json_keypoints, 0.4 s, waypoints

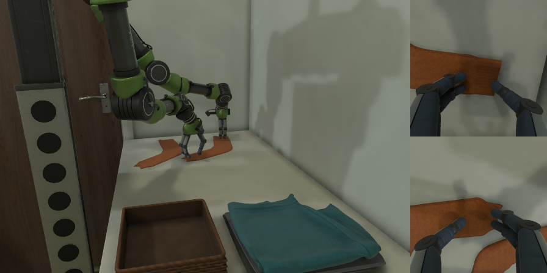R 402 115 27, 0 0 -100, -97 -23 0, 43, tips 0 -31 146, 12 30 147, -12 29 147. L 633 319 29, 0 0 -100, 33 94 0, 43, tips 0 31 145, 12 -29 147, -12 -30 146. Base. Camera -12 -1067 469, 35 89 -28, 93 -38 -3
{"right": {"points": [402.3, 114.4, 147.2, 432.4, 121.8, 27.1, 371.1, 107.5, 27.3], "thumb": [0.0, -30.7, 145.6], "index": [11.5, 29.7, 146.9], "middle": [-11.5, 28.9, 147.1]}, "left": {"points": [633.3, 318.6, 148.5, 643.1, 348.7, 28.6, 622.4, 289.1, 28.5], "thumb": [0.0, 30.7, 145.4], "index": [11.5, -29.5, 146.5], "middle": [-11.5, -29.5, 146.4]}, "base": [0.0, 0.0, 0.000]}

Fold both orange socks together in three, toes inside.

{"right": {"points": [401.9, 115.1, 137.9, 432.0, 122.5, 17.8, 370.9, 108.3, 18.0], "thumb": [0.0, -30.9, 145.5], "index": [11.5, 29.5, 146.9], "middle": [-11.5, 29.4, 147.2]}, "left": {"points": [633.6, 318.2, 138.5, 643.4, 348.2, 18.6, 622.7, 288.6, 18.5], "thumb": [0.0, 30.8, 145.5], "index": [11.5, -30.1, 146.5], "middle": [-11.5, -29.3, 146.4]}}
